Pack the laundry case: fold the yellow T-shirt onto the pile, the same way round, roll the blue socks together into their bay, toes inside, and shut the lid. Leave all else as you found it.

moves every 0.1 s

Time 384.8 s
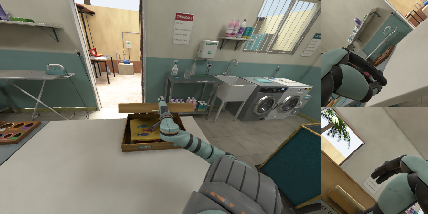C532 R504577380487545589494410544066t513498604i518576606m503576606e580604312 L393625237465582545551557435000t511459600i521460603m503461604e422594128 E451529

R502511490505500500500t499497500
R502509492503500500500t499499500
R501507494502500501500t499502500
Rt499504501
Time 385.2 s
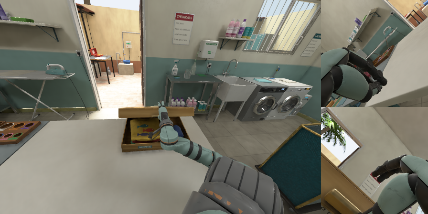C532 R505582376487539591495408539074t513493604i518580606m503579606e581606308 L393625237465582545551557435000t511459600i521460603m503461604e422594128 E451529

R501500499t500505501
Rt500505501
Rt500506501
Rt500504501i500501500m500502500
R501501499
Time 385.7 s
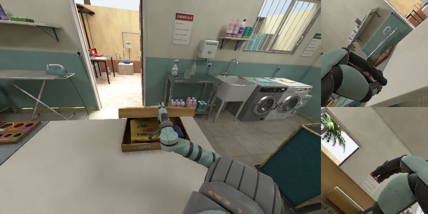C532 R505582376487539591495408539071t513497604i518580606m503580606e582607307 L393625237465582545551557435000t511459600i521460603m503461604e422594128 E451529

R501505497t499502501i500502500m500503500
R501508495
R501511493t499500501i500503500m500503500
R502513492e504502492
